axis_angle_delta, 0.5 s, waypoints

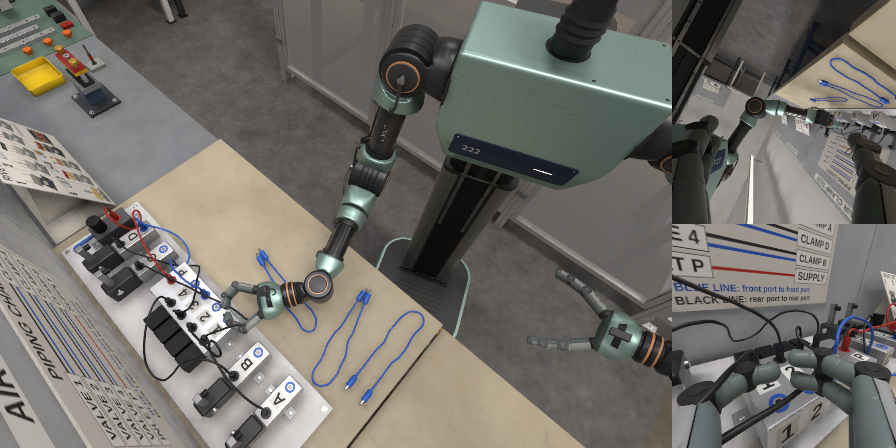R 550 -473 928, 59 -80 -10, -80 -60 9, 7, tips 0 -12 129, 12 11 130, -12 13 131. L 303 185 1058, -23 -91 -35, 93 -10 -36, 126, tips 0 75 145, 12 -74 147, -12 -74 147. Base. Camera 693 -143 1780, -48 -18 -86, -39 92 2

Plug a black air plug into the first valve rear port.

right position: -0.6 -0.2 0.6; rotation: 0.86 0.28 0.43 2.6; gripper: 0.8; thumb: 0.0 -0.2 0.0; index: 0.0 0.0 0.0; middle: 0.0 0.0 0.0
left position: -0.1 0.2 0.0; rotation: -0.90 -0.44 0.03 0.1
base: 0.0 0.0 0.0
